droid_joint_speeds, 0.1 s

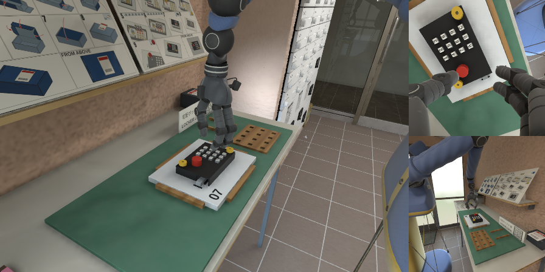R joints 118 31 -123 128 -62 9 32, 588 -119 167, -1 0 -100, -87 49 1, 59, tips 0 -42 177, 15 40 178, -15 40 178. Torso joints 715. Base. Camera 289 493 522, 41 -79 -46, -87 -49 6

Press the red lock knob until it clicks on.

done
